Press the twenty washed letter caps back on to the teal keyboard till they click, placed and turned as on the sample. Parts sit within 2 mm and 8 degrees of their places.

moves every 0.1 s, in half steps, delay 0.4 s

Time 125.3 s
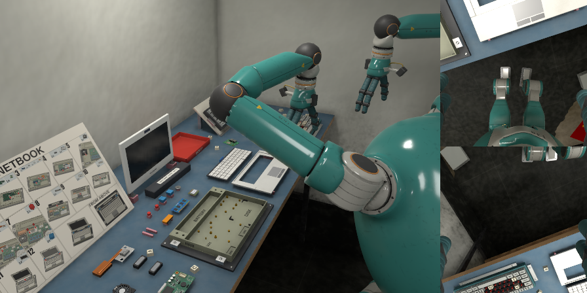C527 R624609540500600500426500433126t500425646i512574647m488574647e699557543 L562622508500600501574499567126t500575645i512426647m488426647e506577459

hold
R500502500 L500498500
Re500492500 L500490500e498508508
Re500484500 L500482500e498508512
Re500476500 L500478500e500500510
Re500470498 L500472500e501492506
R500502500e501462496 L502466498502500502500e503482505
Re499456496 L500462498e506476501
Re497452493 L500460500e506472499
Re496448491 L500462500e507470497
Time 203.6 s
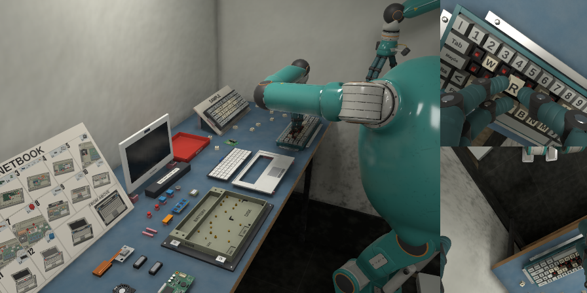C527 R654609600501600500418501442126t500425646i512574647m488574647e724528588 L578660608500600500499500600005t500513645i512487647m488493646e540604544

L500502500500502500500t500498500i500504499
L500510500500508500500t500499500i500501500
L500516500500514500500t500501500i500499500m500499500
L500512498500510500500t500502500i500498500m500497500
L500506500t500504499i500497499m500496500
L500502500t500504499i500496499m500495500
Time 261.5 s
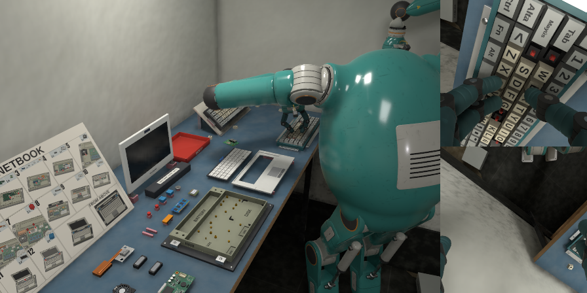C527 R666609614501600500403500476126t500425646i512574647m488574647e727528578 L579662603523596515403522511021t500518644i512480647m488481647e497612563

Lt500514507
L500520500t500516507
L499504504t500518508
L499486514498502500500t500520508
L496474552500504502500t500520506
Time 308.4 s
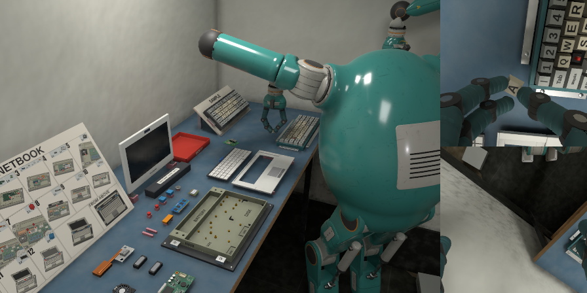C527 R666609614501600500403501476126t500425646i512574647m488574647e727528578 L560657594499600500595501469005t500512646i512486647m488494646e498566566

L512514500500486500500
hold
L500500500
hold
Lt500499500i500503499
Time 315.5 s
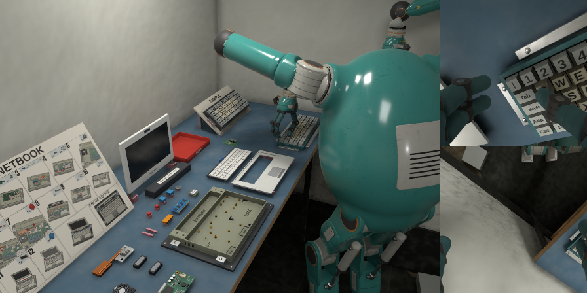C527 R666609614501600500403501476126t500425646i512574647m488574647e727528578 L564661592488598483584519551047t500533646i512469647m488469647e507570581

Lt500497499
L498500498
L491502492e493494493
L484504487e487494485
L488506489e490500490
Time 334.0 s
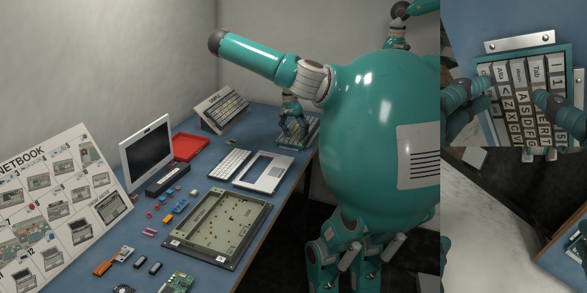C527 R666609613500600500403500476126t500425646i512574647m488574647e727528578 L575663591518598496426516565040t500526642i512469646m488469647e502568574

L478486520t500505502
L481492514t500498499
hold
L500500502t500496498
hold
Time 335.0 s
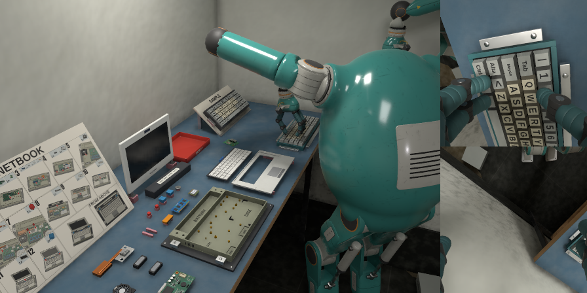C527 R666609614500600500403500476126t500425646i512574647m488574647e728529578 L572660593520598494426519565046t500532646i512469646m488469647e500566570

L471428500503500515500e497456463
L459430502503500517500
L454440503503500515500
L456446503505500513500
L465462501504500511500
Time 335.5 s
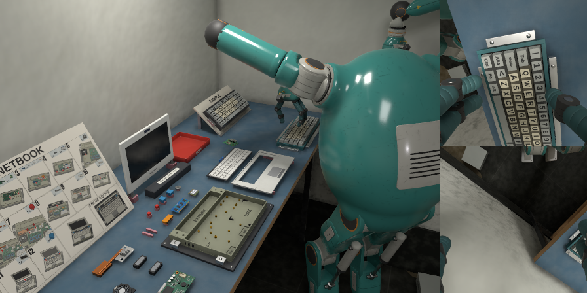C527 R666608614500600500403500476126t500425646i512574647m488574647e727528578 L570647593514599496425513565065t500542646i512460646m488459647e500559566

L475476501500500508500
L487488502
L496496501500500502500
hold
hold
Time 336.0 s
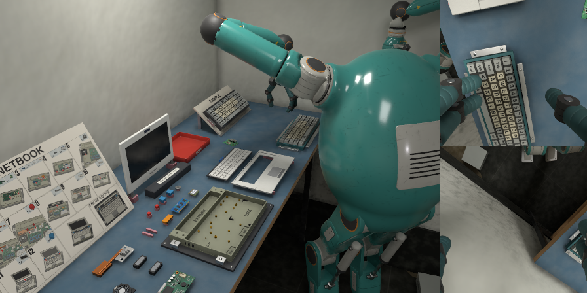C527 R666609614500600500403500476126t500425646i512574647m488574647e728528578 L558632594501600500424501565065t500542646i512460646m488459647e497553554

hold
hold
hold
hold
hold
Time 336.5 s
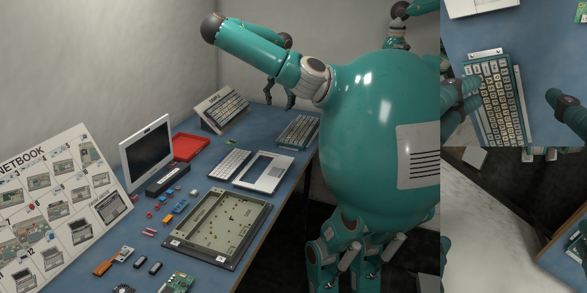C527 R666609614501600500403500476126t500425646i512574647m488574647e728528578 L557631594500600500424500565065t500542646i512460646m488459647e497553553

hold
hold
hold
hold
hold
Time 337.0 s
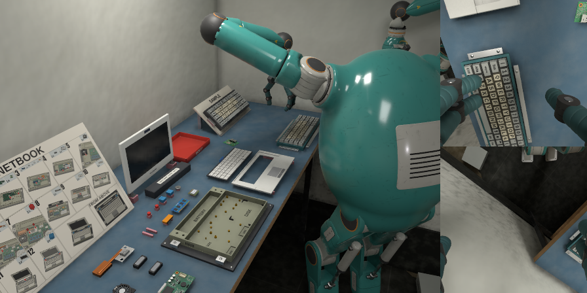C527 R666609614501600500403500476126t500425646i512574647m488574647e728528578 L557631594500600500424500565065t500542646i512460646m488459647e497553553

done
